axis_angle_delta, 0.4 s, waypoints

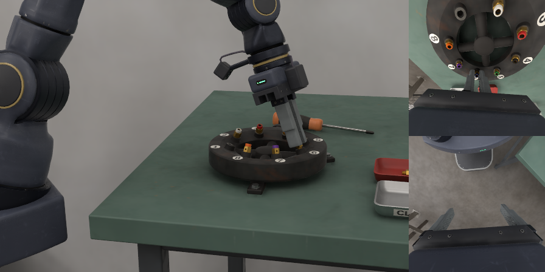R 377 11 295, 0 0 -100, 0 100 0, 110. L 236 596 64, 34 16 -93, -55 84 -5, 10. Camera 1119 -15 408, -85 43 -30, 45 89 -2

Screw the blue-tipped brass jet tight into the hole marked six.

right position: 0.0 0.0 0.0; rotation: 0.67 -0.74 -0.03 0.1
left position: 0.0 0.0 0.0; rotation: 0.33 0.16 -0.93 51.8; gripper: 0.7
